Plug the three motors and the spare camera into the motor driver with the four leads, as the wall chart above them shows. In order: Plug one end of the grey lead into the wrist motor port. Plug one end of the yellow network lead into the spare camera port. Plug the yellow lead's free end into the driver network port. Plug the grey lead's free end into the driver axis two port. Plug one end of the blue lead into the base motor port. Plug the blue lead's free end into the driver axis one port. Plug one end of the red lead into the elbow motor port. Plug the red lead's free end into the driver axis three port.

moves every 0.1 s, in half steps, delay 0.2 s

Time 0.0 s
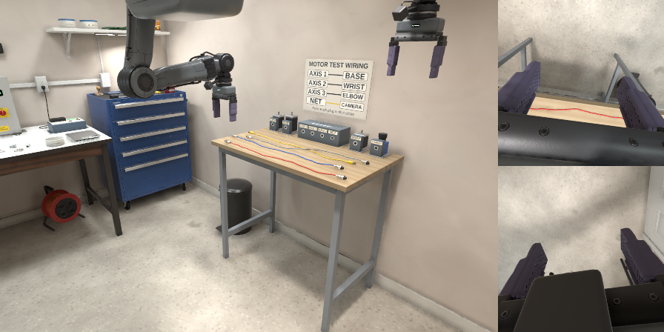C520 R603515455500600500568500426094e580412393 L473565561500600500433500574094e411522497

hold
B500501498
B500502491
B499504482
B499507473
B499509465
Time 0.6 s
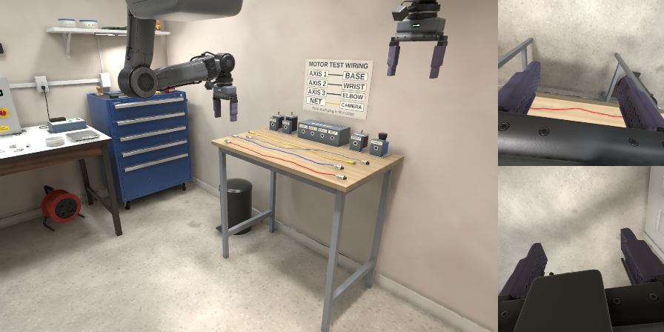C520 R602514452500600500565500424094e577412390 L475565561500600500435500576094e412522498

B499511457
B499512450
B499514444
B499516438
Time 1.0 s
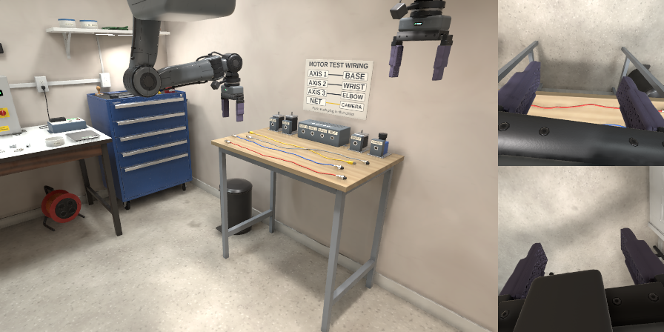C520 R595515437500600500555500417094e564412379 L484565561500600500445500583094e413522507

B499517432
B499518427
B499519424
B499520422
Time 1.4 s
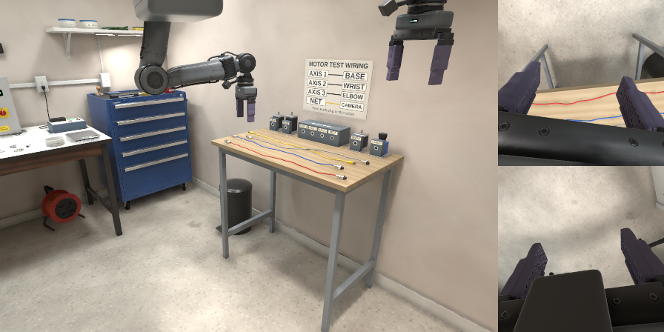C520 R582515414500600500537500407094e538412364 L499565559500600500463500593094e418522521

B499520421
B499520420
B499519421
B499519422
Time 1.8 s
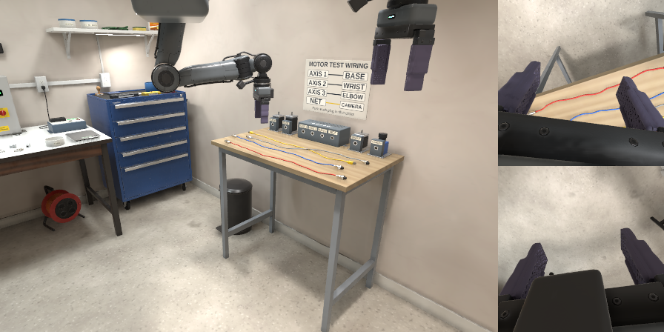C520 R560515392500600500513500401094e506412354 L514565553500600500487500599094e427522536

B499519424
B499518427
B499517432
B499516438
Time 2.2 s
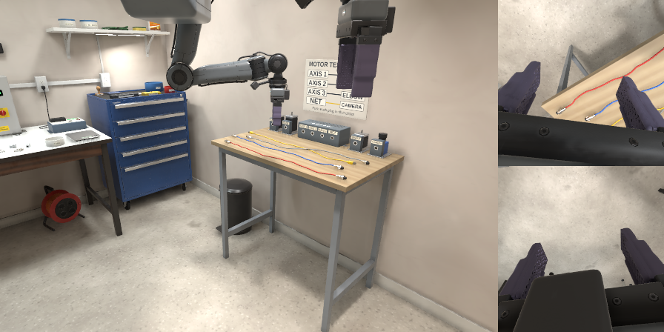C520 R534515376500600500489500401094e473412352 L528565544500600500511500599094e439522547

B499514444
B499512450
B499511457
B499509464
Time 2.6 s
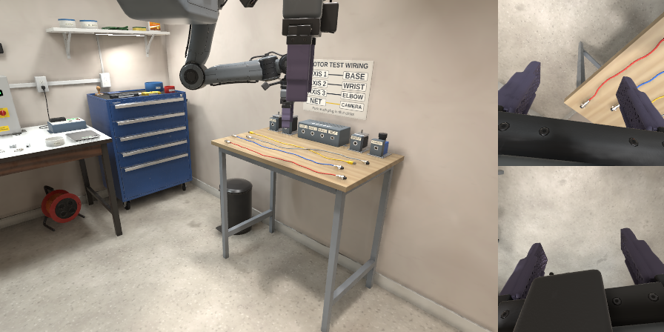C520 R513515369500600500472500404094e448412356 L536565534500600500528500596094e449522554

B499507473
B500504482
B500502490
hold
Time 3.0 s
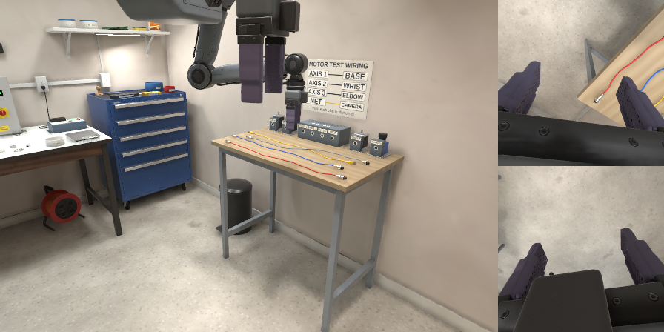C520 R502515367500600500464500407094e436412359 L540565530500600500536500593094e455522557

hold
hold
hold
hold
hold
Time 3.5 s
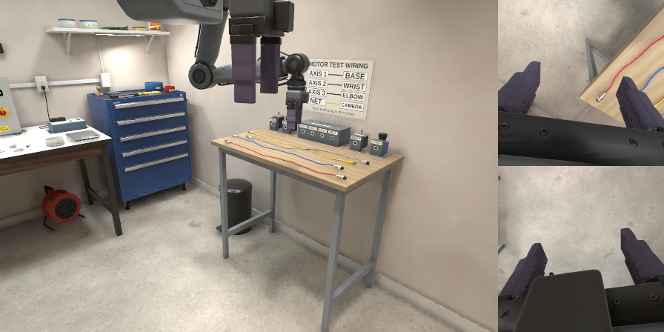C520 R501515366500600500463500407094e436412359 L540565529500600500537500593094e455522557

L501502502500502500500
L506504506501504497500
L510506508501506495500
L514508512503508493500e508500528
L518512515505512492500e510500536
L521514520505516490500e509500539
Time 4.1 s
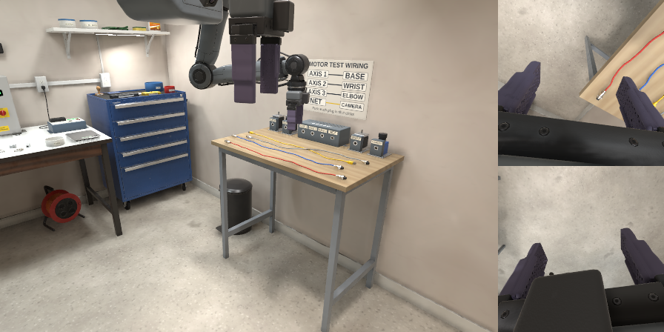C520 R501515366500600500463500407094e436412359 L542566530503600501540498592094e456522560

L523516523504518488500e509498542
L528516527506520487500e513496548
L533516532510522485500e516492554
L537518534511526484500e519490559
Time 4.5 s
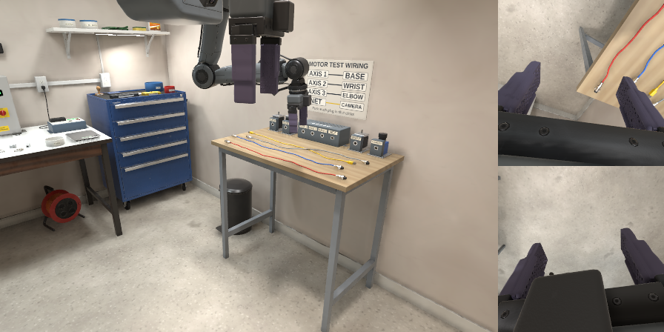C520 R501515366500600500463500407094e435412359 L547569535511599504551491586094e458521569

L539518537511530484500e519486563
L540516544513532483500
L542514547515534482500
L547512551516536481500e529472576
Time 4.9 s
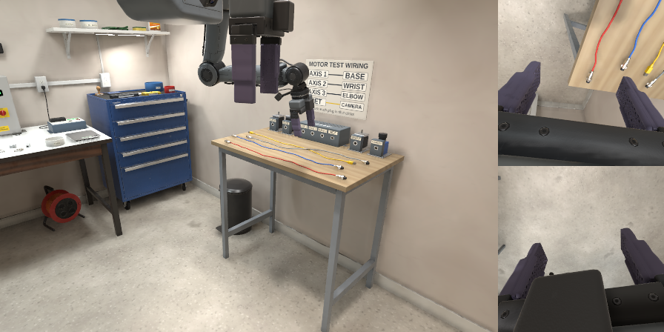C520 R501515366500600500463500407094e436412359 L555573543524597509566477572094e463518583

L551510554518536480500e532468577
L551508558521538480500e534462575
L551504562523540479500e536456576
L555500565524540478500e539448577
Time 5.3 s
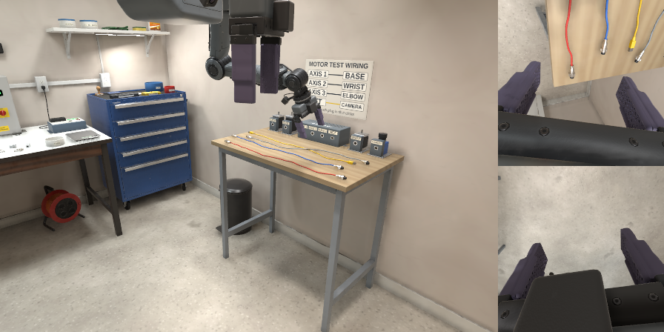C520 R501515366500600500463500407094e436412359 L566576555541590513578458547094e470511599

L557494568524540478500e543442572
L560486569524540478500e546436568
L559480572524540478500e548430565
L561474571526540477500e551426558
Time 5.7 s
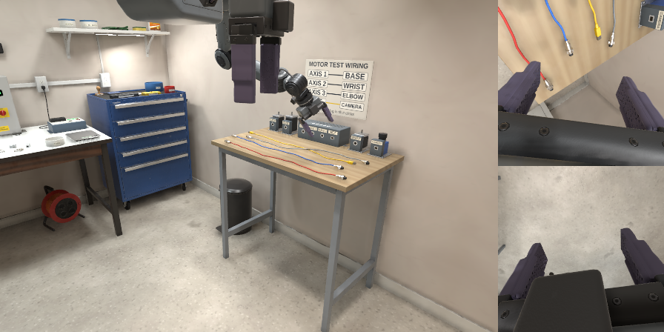C520 R501514366500600500463500407094e436412359 L578575569559580514579440512094e479499615

L563466567529542478500e554422551
L563458562527542479500e555418544
L561450559528544481500e555416537
L560444553530546480500e557414529
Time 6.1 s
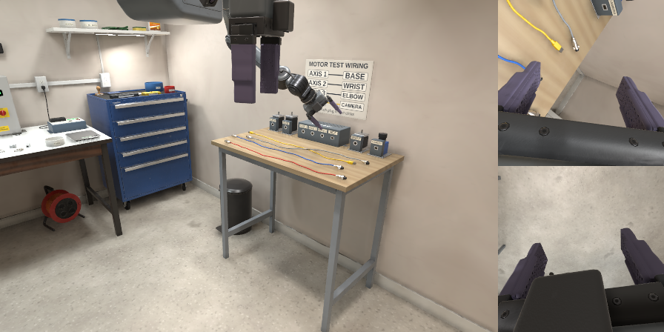C520 R501515366500600500463500407094e436412359 L592569585575566507565429475094e491481627

L559440544531548481500e557412522
L558434538532548483500e558410514
L553430531532548483500e557412506
L548428522530550484500e553412499
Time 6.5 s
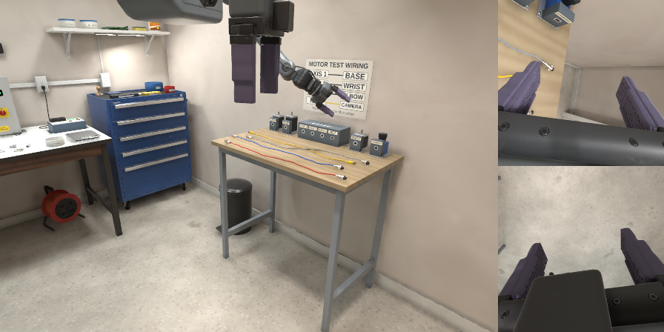C520 R501515366500600500463500407094e436412359 L605556596583555492539431439094e504462632

L543428514530550487500
L539428507531548489500
L535428500531548489500
L530430496529548490500
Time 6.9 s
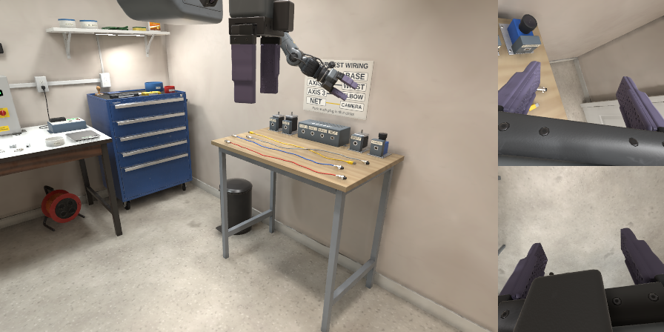C520 R501515366500600500463500407094e436412359 L616540600582549473504446416094e516442630

L524436493528546492500
L521438488528544492500
L517440485526542493500e537440464
L511446484526540496500e537444461
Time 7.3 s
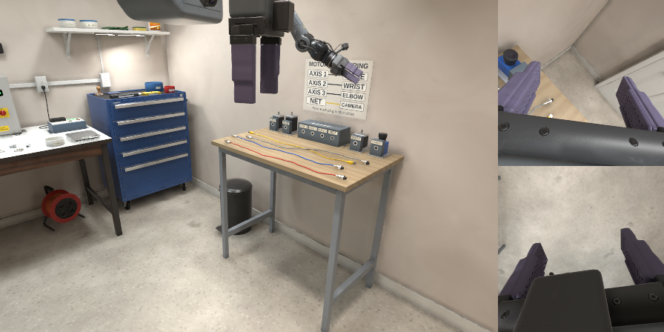C520 R501515366500600500463500407094e436412359 L622525599573552456469468411094e525427624

L509450483524538497500e530448461
L507454484522536498500e525456464
L504460484520532498500e523464465
L502464485518528499500
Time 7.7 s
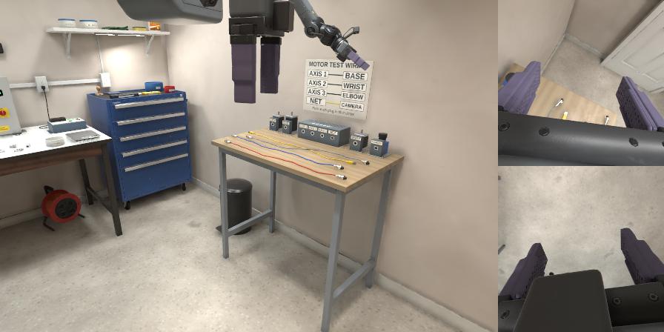C520 R501515366500600500463500407094e436412359 L624513595559560446442486420094e532416616

L501470486514526501500
L502472487512522500500
L499478491512518500500
L499482491510514501500
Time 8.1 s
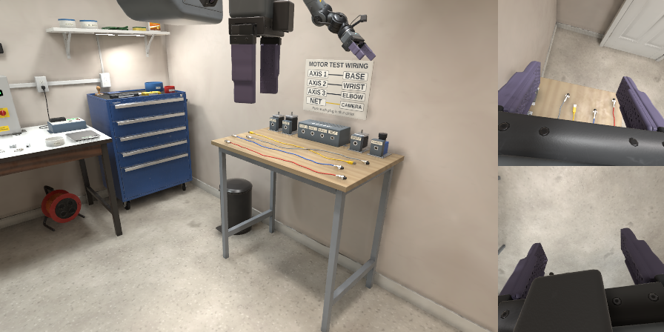C520 R501515366500600500463500407094e436412359 L625505592548567443426496433094e535410610

L500488493507510500500
L501494497504506500500e509494488
L500498500
hold
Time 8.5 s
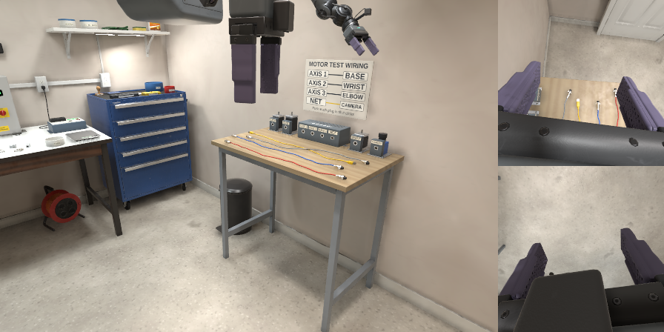C520 R501515366500600500463500407094e436412359 L625502590542570443420500441094e537407606

hold
hold
R500502500 L500502500
R500506500e500506500 L500506500e500508500
R500512500e500514500 L500512500e500514500
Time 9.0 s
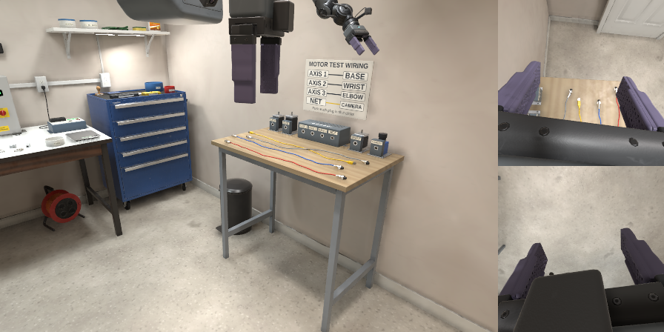C520 R501515366500600500463500407094e436412359 L625502590542571443419500441094e537407606

R500520500e500522500 L500520500e500520500
R500526500e500526500 L500526500e500526500
R500532500e498532501 L500532500e500534500
R500536500e498538501 L500536500e500538500
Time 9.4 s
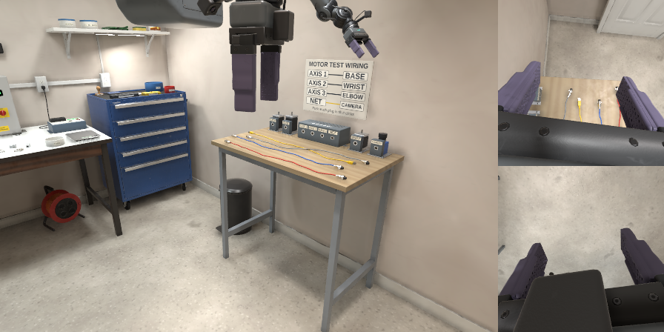C520 R501519366500600500463500407094e436416359 L625506590542571443419500441094e537411606

R500542500e500542500 L500542500e500542500
R500548500e502544499 L500548500e503546501
R500554500e503546498 L500554500e504550502
R500550500e502544499 L500550500e503548501
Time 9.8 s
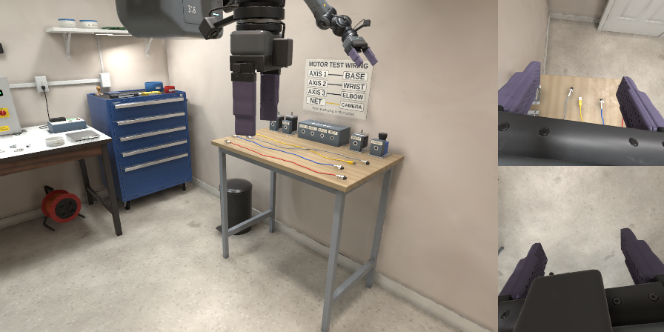C520 R501529366500600500463500407094e436425359 L625516590542571443419500441094e537420606

R500544500e500542500 L500544500e500544500
R500540500e498542501 L500540500e500542500
R500542500e500544500 L500542500e500544500
R500544500e500544500 L499544498e500544500
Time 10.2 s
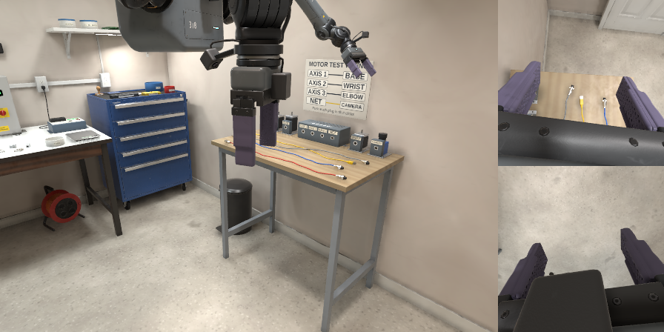C520 R501539366500600500463500407094e436435359 L625526591542571443419500441094e538431606

R500542500e500544500 L500542500e500544500
R500542500e499544498 L500542500e500544500
R500544500e500544500 L500544500e501544502
R500542500e500542500 L500542500e500542500
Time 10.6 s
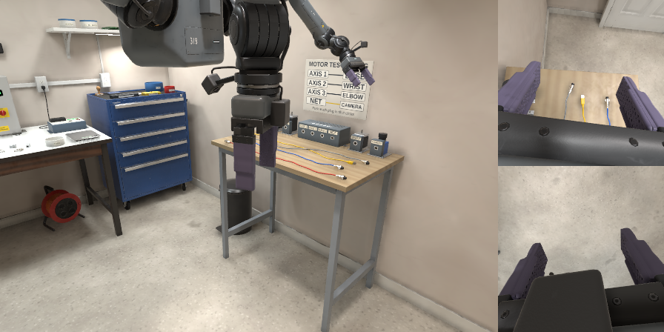C520 R501549366500600500463500407094e436445359 L625536591542571443419500441094e538440606

R500542500e500542500 L500542500e500542500
R501540502e500542500 L500540500e500542500
R500542500e500542500 L500542500e500542500
R500540500e500542500 L500540500e500542500
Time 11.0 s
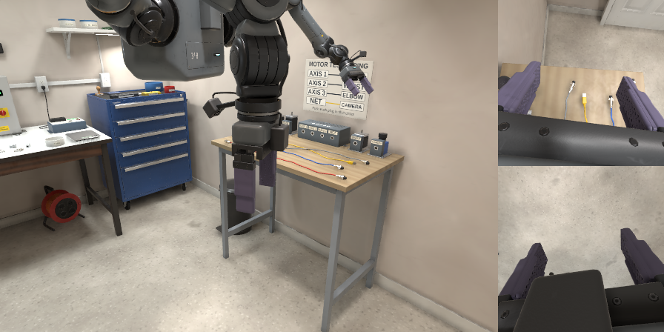C520 R501558366500600500463500407094e436454359 L625545591542571443419500441094e538450606

R500542500e500542500 L500542500e500544500
R500546500e500544500 L500544500e500546500
R500546500e500546500 L500546500e501546502
R500542500e499544498 L500544500e500544500
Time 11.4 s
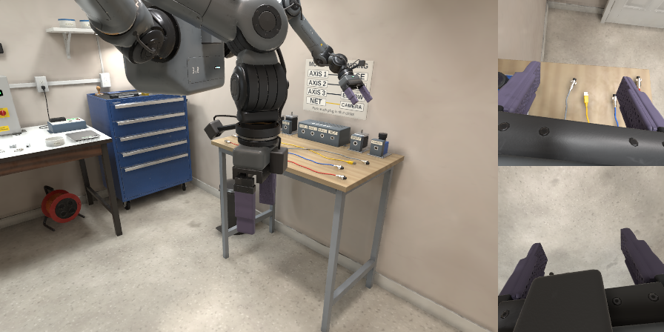C520 R501568366500600500463500407094e436464359 L625555590542571443419500441094e538459606

R500542500e500542500 L500542500e500542500
R500542500e500542500 L500540500e500542500
R500542500e500542500 L500542500e500542500
R500542500e500542500 L500542500e500542500
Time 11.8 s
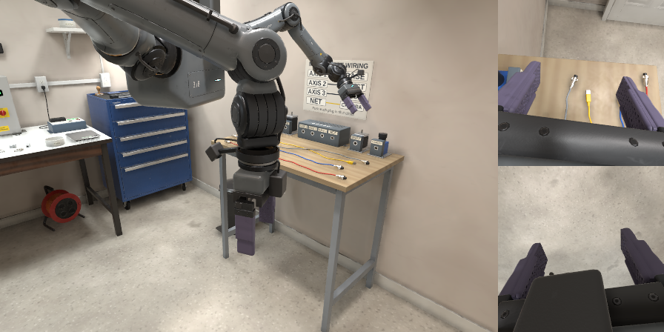C520 R501578366500600500463500407094e436474359 L625565591542571443419500441094e538469606

R500542500e500542500 L500544500e500544500
R500542500e500544500 L500542500e500544500
R500544500e500544500 L500544500e500544500
R500544500e500544500 L500542500e500544500
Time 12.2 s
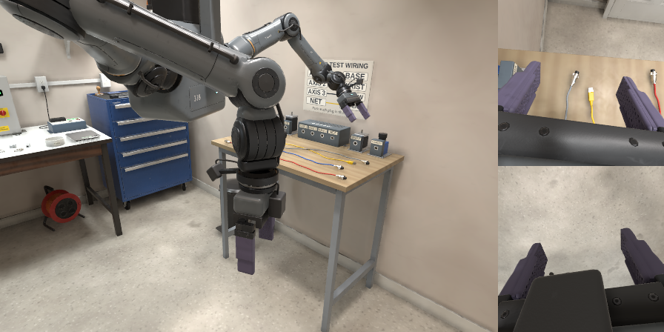C520 R501587366500600500463500407094e436483359 L625574591542571443419500441094e538479606

R500542500e500544500 L500542500e500544500
R500544500e500544500 L500544500e500544500
R500544500e500544500 L500544500e500544500
R500544500e500544500 L500546500e500544500
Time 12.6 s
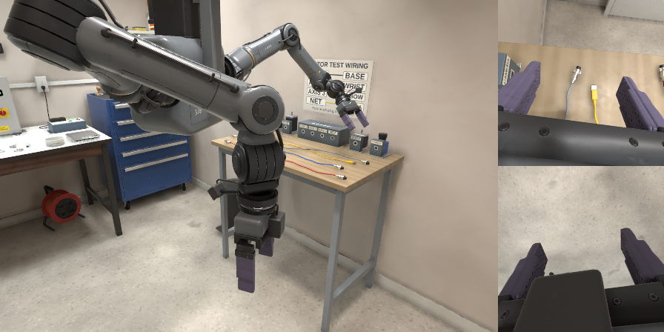C520 R501597366500600500463500407094e436493359 L625584591542571443419500441094e537488606

R500544500e500544500 L500544500e500544500
R500544500e500544500 L500544500e500544500
R500540500e497542499 L500540500e500542500
R500534500e497540499 L500534500e499538498
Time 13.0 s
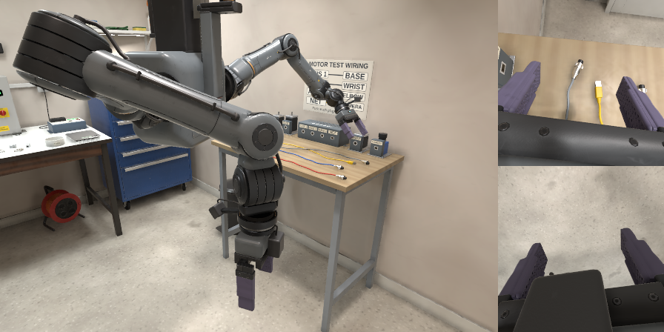C520 R501607366500600500463500407094e436503359 L625594591542571443419500441094e538498606

R500530500e496536500 L500528500e497532499
R500524500e498528501 L500524500e497526499
R500516500e500518500 L500518500e500518500
R500510500 L500510500
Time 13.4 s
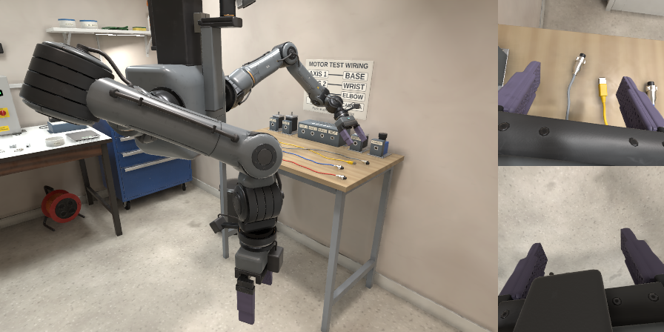C520 R501613366500600500463500407094e436511360 L625600590542571443419500441094e537505606

hold
hold
hold
L505510492500504500460
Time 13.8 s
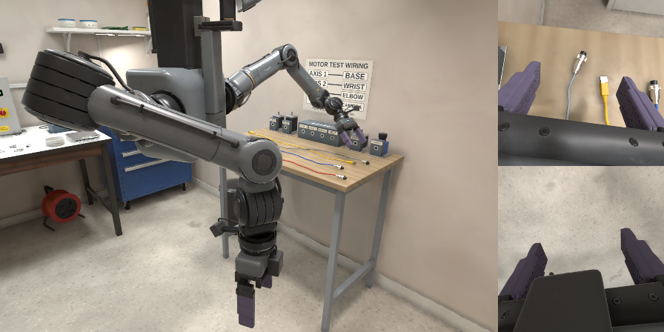C520 R501614366500600500463500407094e436512359 L625601590542571443419500441094e537506606

L512520486500506500460
L515522482500506500460
L513522483500508500500
L511522484500510500500
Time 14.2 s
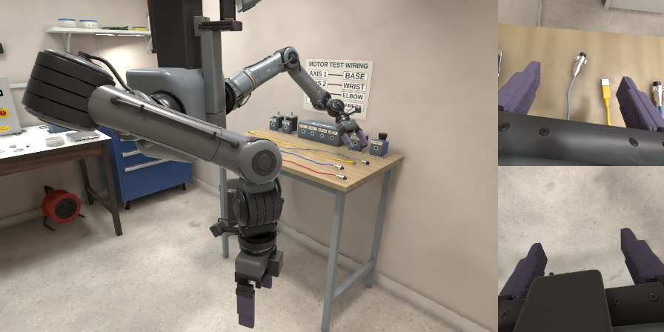C520 R501614366500600500463500407094e436512359 L627605588540571442417500444094e540510605

L512522486500510500460
L512524486500510500464
L511524484500510500500
L510524485500510500500
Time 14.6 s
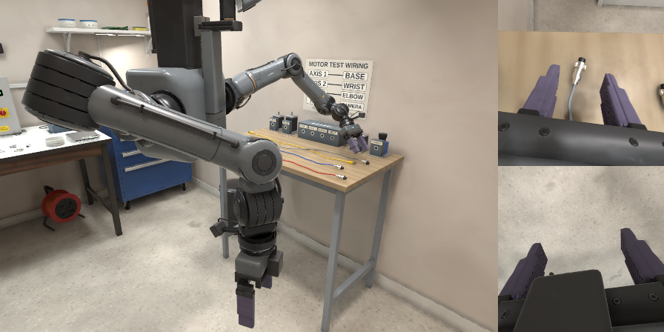C520 R501615366500600500463500407094e436512359 L630610585535571439413500450037e543517605

L511526487500510500500
L508524490500510500500
L505520492500510500500
L502514496500508500500
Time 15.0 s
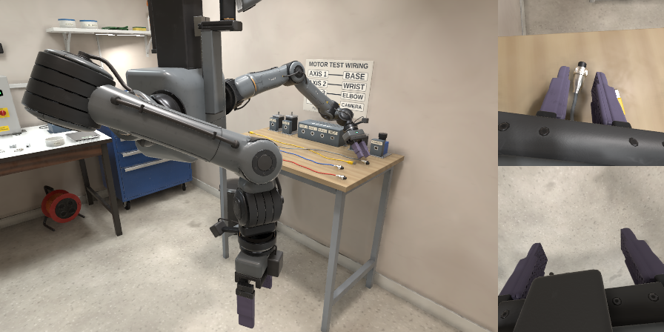C520 R501615366500600500463500407094e436512359 L632615582530571436409500457030e546525603

L501512497e498514508
L499510498499502498500e490508515
L500510500e489508516
L500508500e491504512
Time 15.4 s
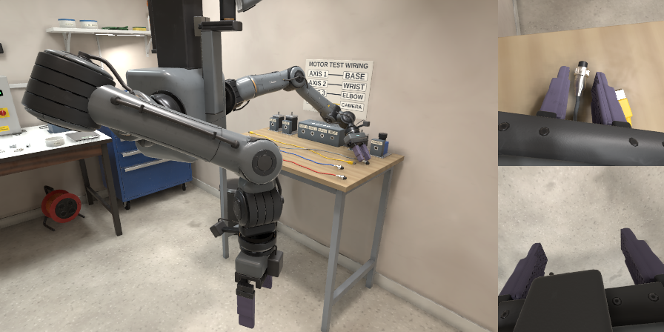C520 R501615366500600500463500407094e436512359 L632618581527571435408500461030e546529605

L499506498e492500507
L500504500e493502509
Le495502508
hold
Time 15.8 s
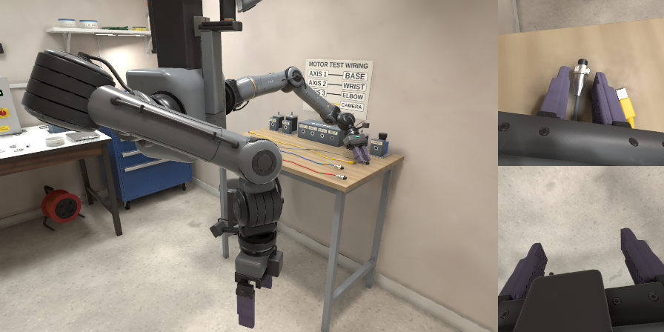C520 R501615366500600500463500407094e436512359 L632619581527570435408500461029e544530607

L500504500
L500504500501500502471
hold
hold
hold
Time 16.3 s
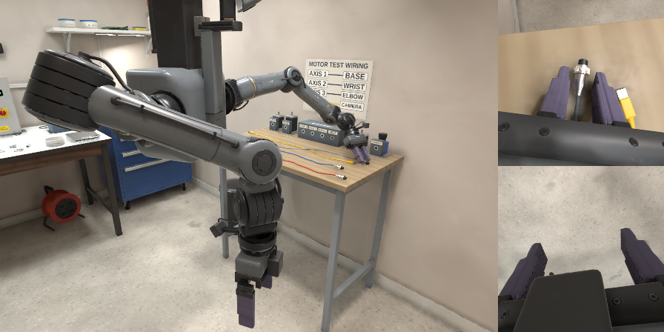C520 R501615366500600500463500407094e436512359 L632619581527571435408500462029e544530607

hold
hold
hold
hold
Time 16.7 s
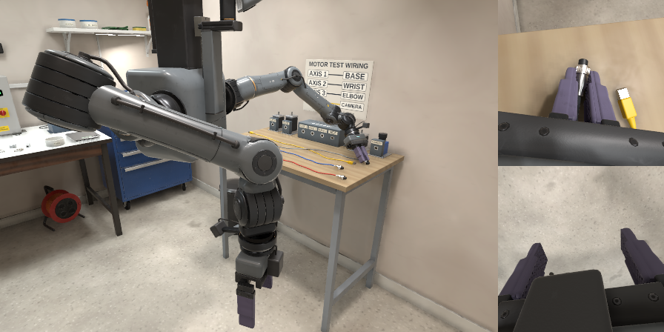C520 R501615366500600500463500407094e436512359 L632619581527571435408500461014e544530607

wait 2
L497500499500492500500
L500496500500482500500
L503488505500472500500
L503482510501466502500
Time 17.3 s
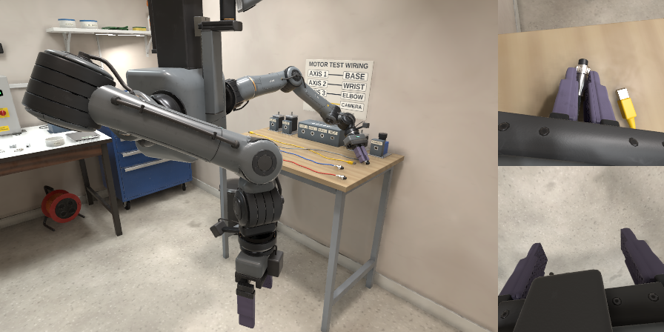C520 R501615366500600500463500407094e436512359 L632619581530571436410500457014e543528608

L499480514501464502500
L497480518502462499500
L494482522500462500500
L494484525501462502500
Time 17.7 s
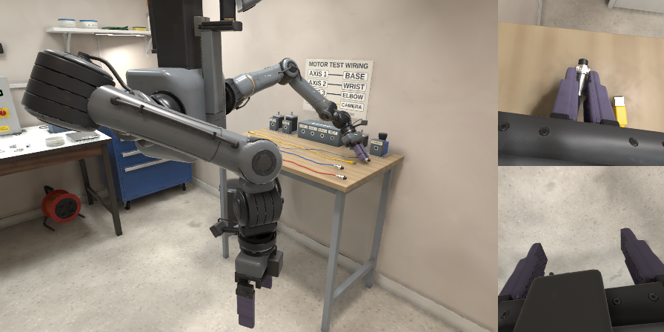C520 R501615366500600500463500407094e436512359 L632615584545571446424500435014e537518612

L493488527501462502500
L493488527500462500500
L491490528500462500500
L491490528500462500500
